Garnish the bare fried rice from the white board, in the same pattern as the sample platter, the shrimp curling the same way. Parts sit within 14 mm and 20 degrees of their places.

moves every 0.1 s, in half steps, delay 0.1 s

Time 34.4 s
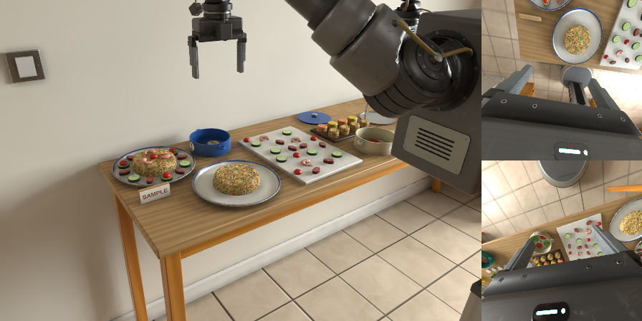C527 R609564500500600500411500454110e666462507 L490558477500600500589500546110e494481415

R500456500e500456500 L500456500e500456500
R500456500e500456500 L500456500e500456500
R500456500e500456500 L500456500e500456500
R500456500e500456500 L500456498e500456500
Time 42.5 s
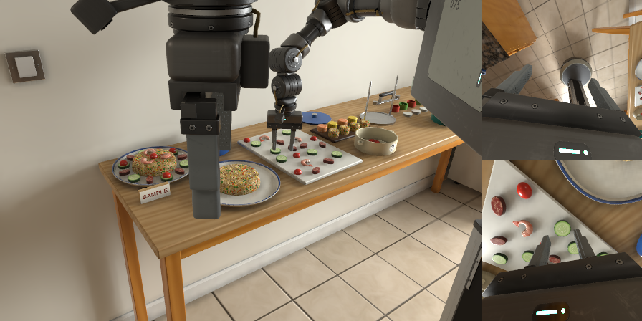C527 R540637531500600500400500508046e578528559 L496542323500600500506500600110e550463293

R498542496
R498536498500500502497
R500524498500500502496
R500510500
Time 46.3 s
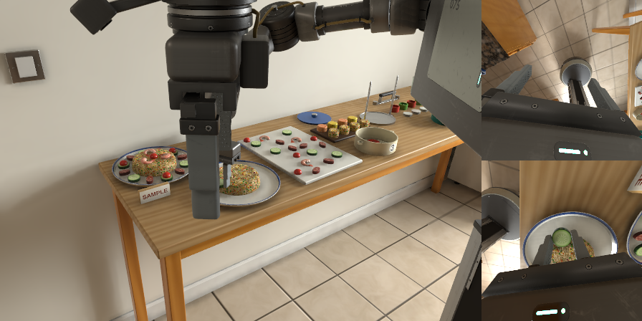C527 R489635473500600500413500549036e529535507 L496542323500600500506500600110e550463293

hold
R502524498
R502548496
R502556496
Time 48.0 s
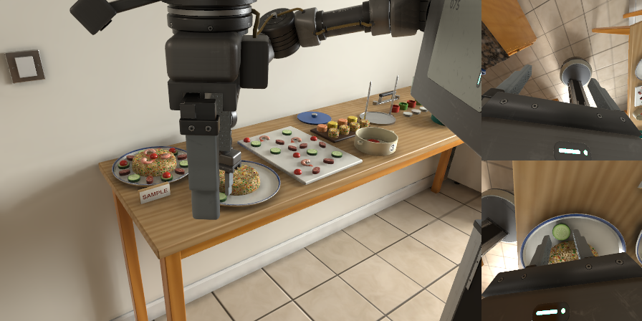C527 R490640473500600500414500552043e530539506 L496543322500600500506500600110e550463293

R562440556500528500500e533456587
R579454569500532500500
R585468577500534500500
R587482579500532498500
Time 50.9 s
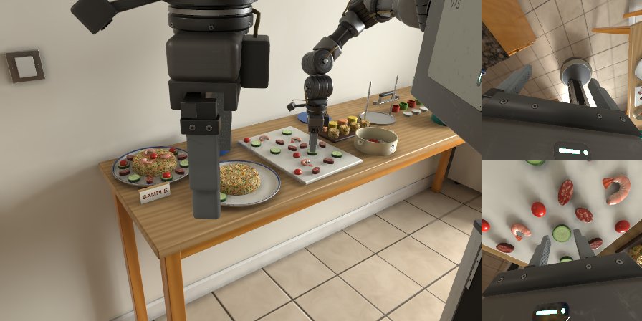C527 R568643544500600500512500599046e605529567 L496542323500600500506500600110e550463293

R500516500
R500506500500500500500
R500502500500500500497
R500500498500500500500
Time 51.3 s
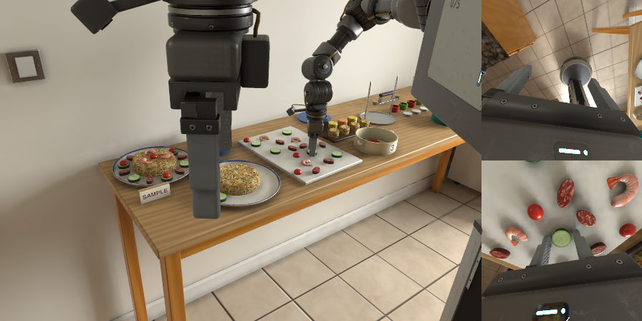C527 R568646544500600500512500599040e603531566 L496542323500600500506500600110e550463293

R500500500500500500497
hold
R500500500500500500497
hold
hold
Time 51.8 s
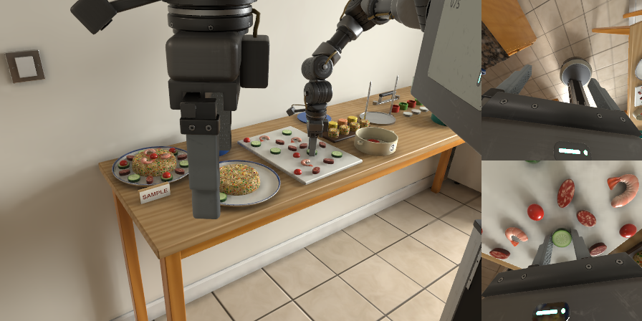C527 R568646544500600500512500599036e603531566 L496542323500600500506500600110e550463293

R502488500
R502474498498502500500
R494462488498506500500
R481456475500512500500
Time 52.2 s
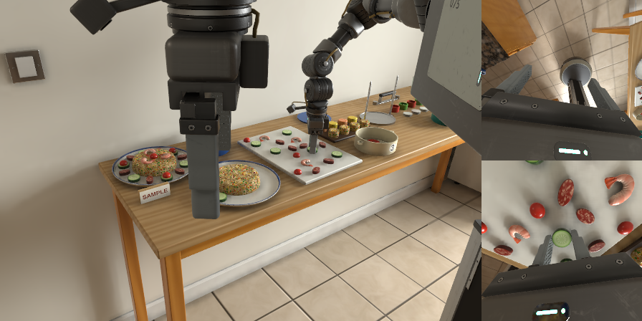C527 R568643543500600500514500599036e605530566 L496542323500600500506500600110e550463293

R462458449500518500500e462492496
R445466428500524500500e431500489
R437476418500528498500e415508483
R437484416500528498500
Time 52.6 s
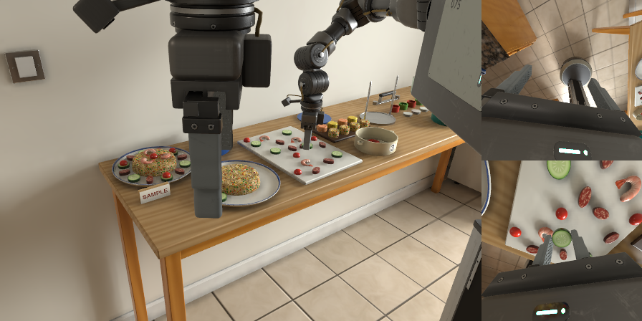C527 R559635532499600500527501596036e598528566 L496542323500600500506500600110e550463293

R437488416500528500500
R437490414500528500500
R439492414500528500500
R437494414500528500500
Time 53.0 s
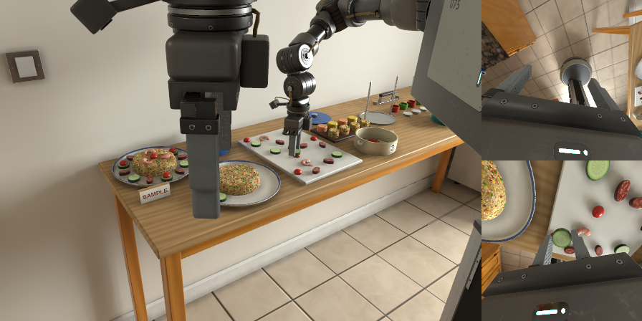C527 R546632515500600500546500589036e579532559 L496542323500600500506500600110e550463293

R437496416500528500500
R437498414500528500500
R439500416500528500500e415510429
R439502414500528500500e419508425
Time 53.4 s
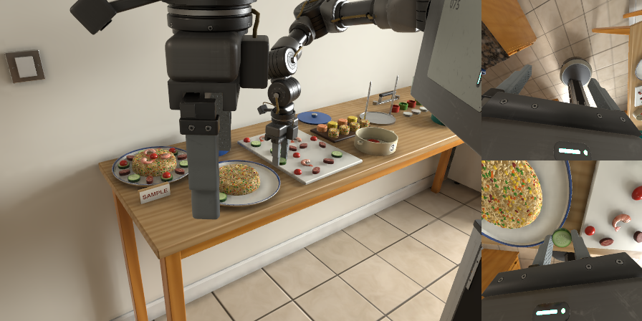C527 R533632497500600500563500578036e560535547 L496543323500600500506500600110e550463293

R437504416500528500500e427508425
R441506418498528500500
R449506430498528500500
R460508448500526500500
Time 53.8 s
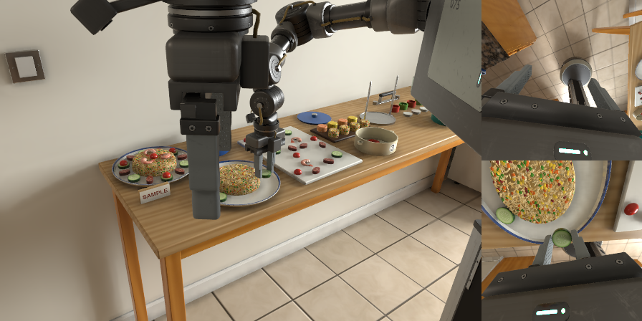C527 R520633480500600499577500563036e544537532 L496543322500600500506500600110e550463293

R475510465500522500500
R485512479500516500500
hold
R498502498500504502500
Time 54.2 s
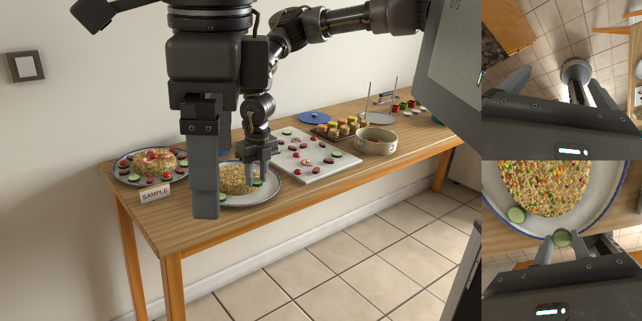C527 R515635473501600500586500552036e539540523 L496542322500600500506500600110e550463293

hold
hold
hold
R500526502
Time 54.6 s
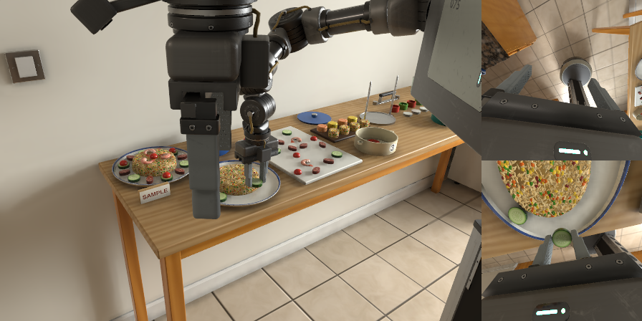C527 R515635473500600500586500551036e539540523 L496542323500600500506500600110e550463293

R500550502
R500558502
R498546500
R500528500500500500500
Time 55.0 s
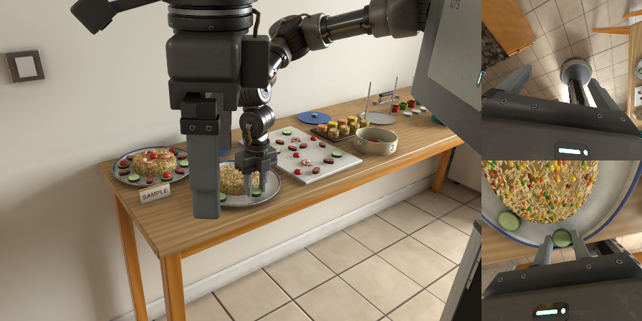C527 R515644474500600500586500551036e539545521 L496542323500600500506500600110e550463293

R502510500500500500507
hold
hold
hold
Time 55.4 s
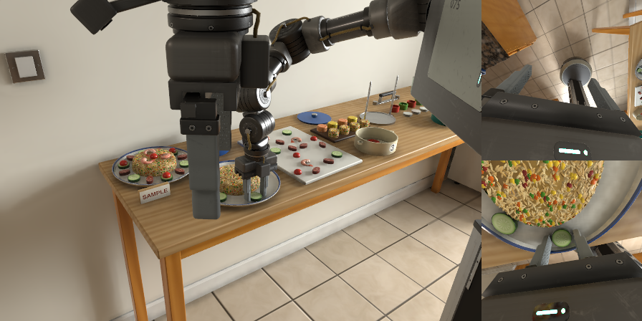C527 R515647473500600500586500551043e539548520 L496542322500600500506500600110e550463293

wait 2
R500488500
R502474502
R513462514500496500500
R531456529502494498503
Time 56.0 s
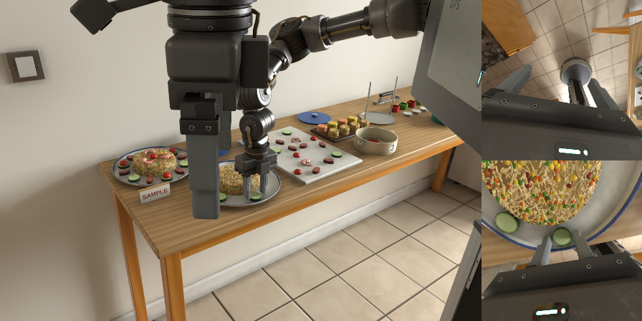C527 R515644474500600500586500551043e539546521 L496543323500600500506500600110e550463293

R556460550500490498500e530464559
R577470567500486500500e551470578
R587478577500484500500
R589484579500484500500
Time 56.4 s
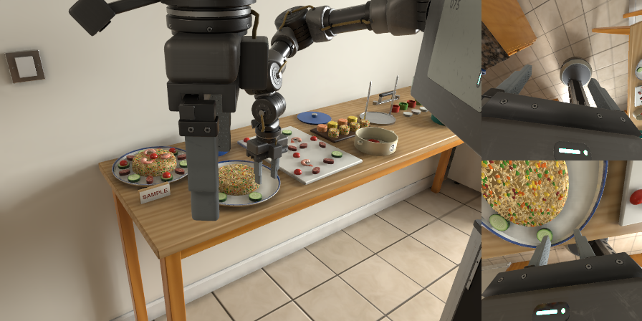C527 R525636483500600500582500557046e546540533 L496543322500600500506500600110e550463293

R587490579500486498500
R587494577500486498500
R587494579500484500500
R587496579500484500500
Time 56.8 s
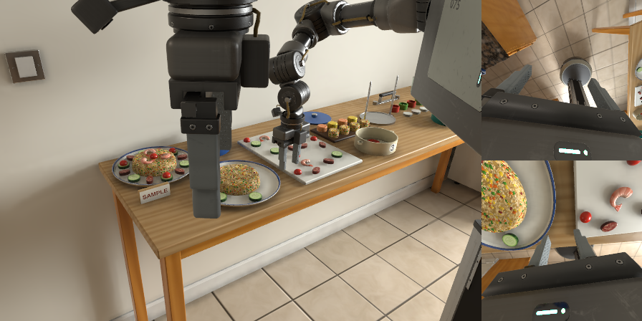C527 R543634499500600500576500565046e563537549 L496542323500600500506500600110e550463293

R587498577500486500500
R589500577500486500500
R589502579500484500500
R589504579500484498500
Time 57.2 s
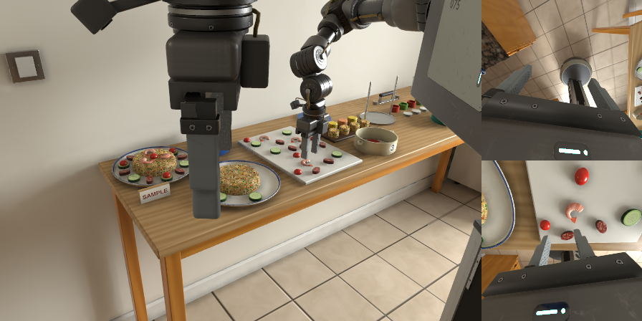C527 R561633515500600500568500573046e587533562 L496542323500600500506500600110e550463293

R585504577500484500500
R581506573500486500500
R571508563500486500500
R556510552500484500500
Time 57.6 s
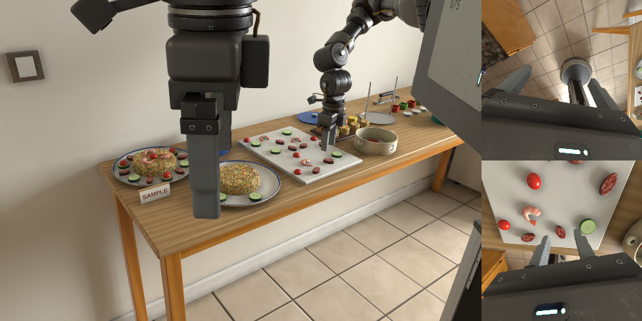C527 R579634531500600500560500580046e612526567 L496542323500600500506500600110e550463293

R537512535500486500500
R523512521502490500500
R510506508
hold
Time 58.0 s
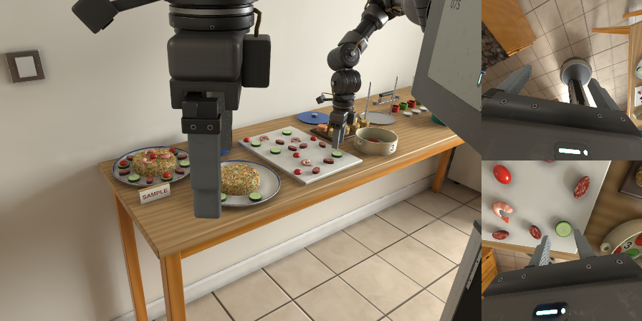C527 R588637539500600500552500586046e622523568 L496542323500600500506500600110e550463293

R500500500
hold
hold
R500520500498500500500
R498538502
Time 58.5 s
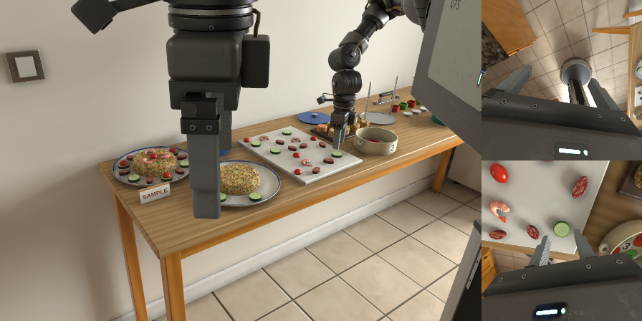C527 R589637539500600500551500586046e622523568 L496542323500600500506500600110e550463293

R500544502
R498536500500500500497
R500524500500500500496
R500512500
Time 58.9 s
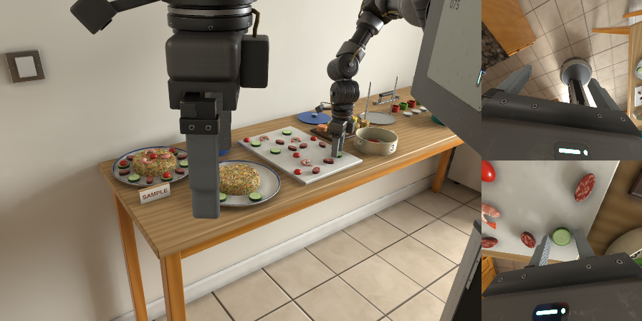C527 R589645539501600500551500586045e617526567 L496542323500600500506500600110e550463293

R502504500500500500497
hold
R500498498500500500497
hold
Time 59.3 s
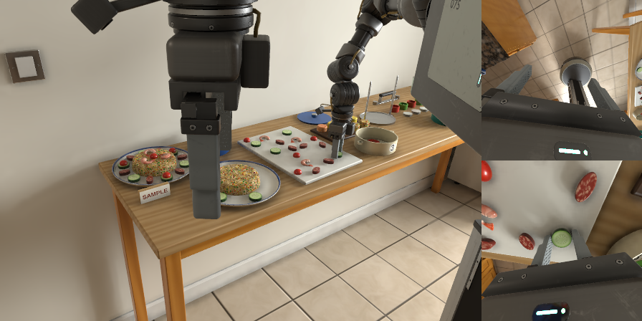C527 R589646539500600500551500586037e616527567 L496542323500600500506500600110e550463293

R500500500
R500500500500500500497
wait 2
R500488500
R498474500502500502500
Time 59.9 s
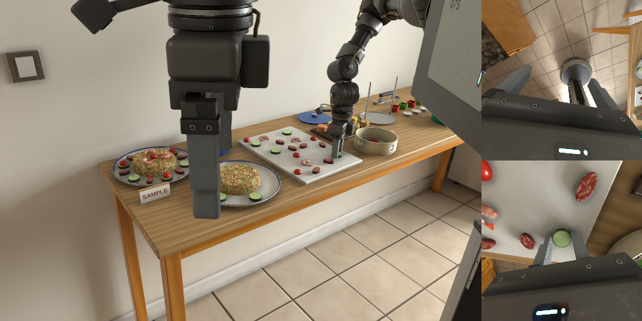C527 R589646539500600500551500586036e616527567 L496542323500600500506500600110e550463293

R494456496502496502500
R483446487500492500500
R459444470500488500500
R434452453500484500500
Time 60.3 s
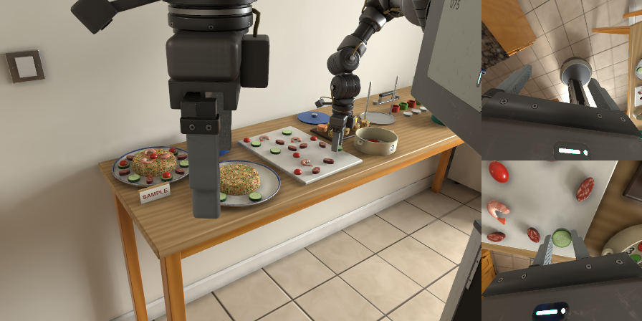C527 R587638538500600500549500587036e620524568 L496542323500600500506500600110e550463293

R418464441500480500500
R412478439500480498500e396526490
R412488439500480498500e383520483
R411492437500480500500
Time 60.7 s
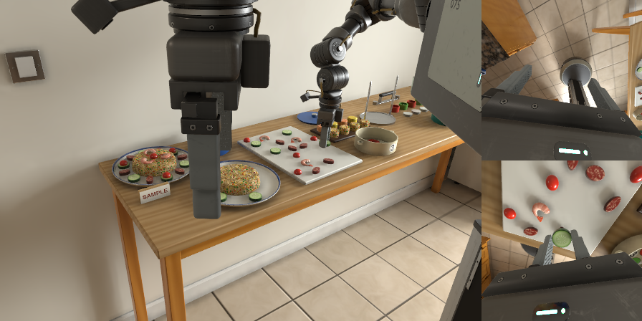C527 R572630527500600500537500593036e606528567 L496542323500600500506500600110e550463293

R415498435500482500500
R413502437500482500500
R411504437500480500500
R411506437500480500500
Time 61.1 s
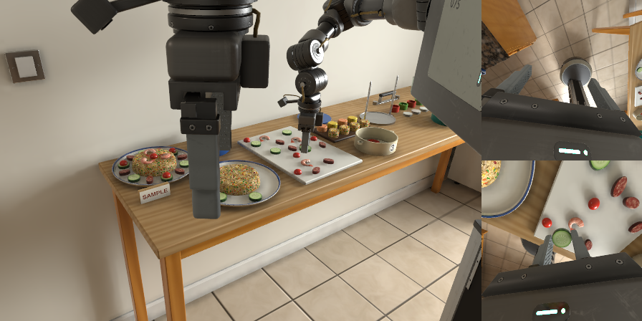C527 R553630515500600500524500597036e582532560 L496542323500600500506500600110e550463293

R413510437500480500500e404510444
R420514441500482500500e412506441
R430516451500482502500e430510447
R446516460500482500500e450514458
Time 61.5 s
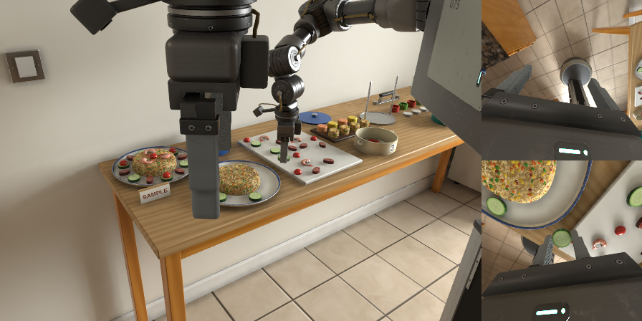C527 R535632502500600500510500599036e561534549 L496543323500600500506500600110e550463293

R465514473500484500500
R479512485500488500500
R492508494
R498504498500498502500
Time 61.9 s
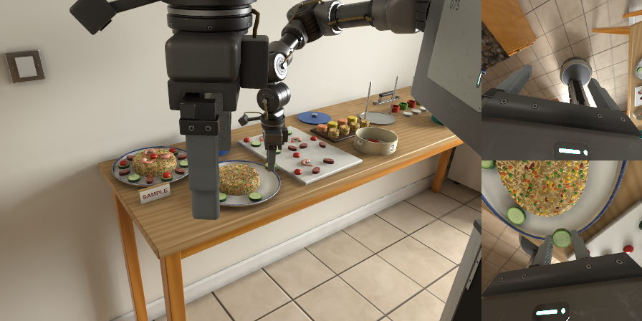C527 R527635496500600500499500600036e554537542 L496542322500600500506500600110e550464293

R500500500
hold
hold
R500524502
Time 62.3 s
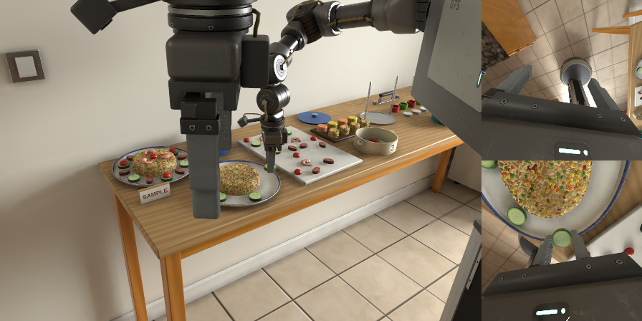C527 R526635496500600500498500600036e553537541 L496542323500600500506500600110e550464293

R500548502498500498500
R502556502
R500546500500500500500
R502528500
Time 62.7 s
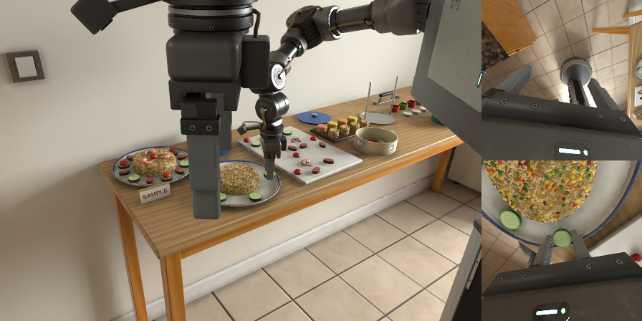C527 R526643496501600499498501600036e554542540 L496542323500600500506500600110e550464293

R502512500500500502507
hold
R500500500500500500500
hold
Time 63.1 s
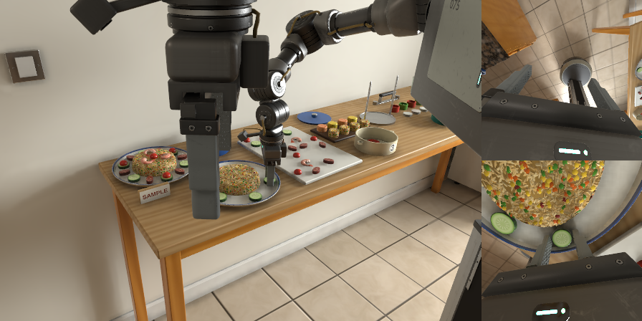C527 R527647496500600500498500600043e554544540 L496542322500600500506500600110e550464293

hold
hold
hold
R502486498
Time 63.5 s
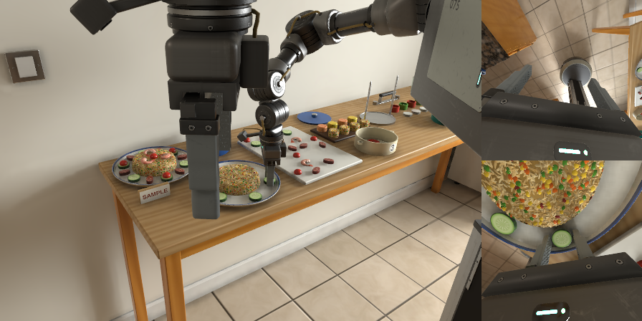C527 R526647496500600500498500600043e554544539 L496543323500600500506500600110e550464293

R502474500
R505462516
R512458538500498500503
R519460567500496500500
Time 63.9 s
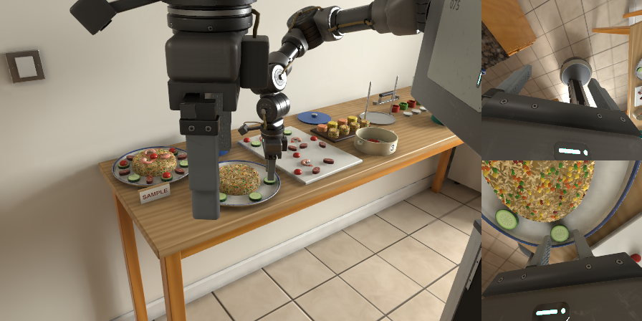C527 R527641498500600500498500600043e555541541 L496543322500600500506500600110e550464293

R526468593500494500500
R528478605500492500500e572466557
R530484609500492500500e574468551
R530490607500494500500
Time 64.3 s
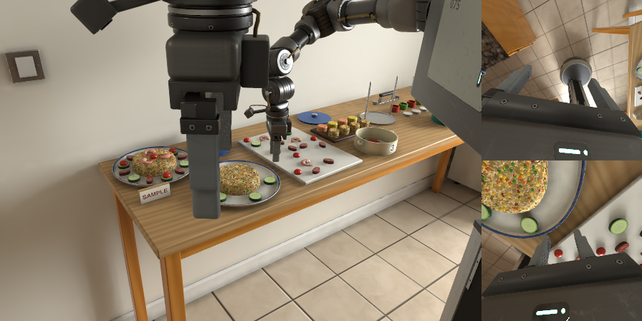C527 R532635517500600500493500600046e567534552 L496542323500600500506500600110e550463293

R530492609500494500500
R528494609500494500500
R528496609500494500500
R530500609502494500500
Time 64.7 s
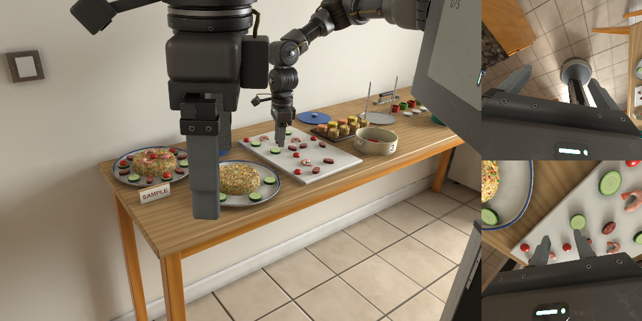C527 R538633539500600499489501599046e583530561 L496543322500600500506500600110e550463293

R530500609502494500500
R528502609500494500500
R528502609500494500500
R528506605500494500500
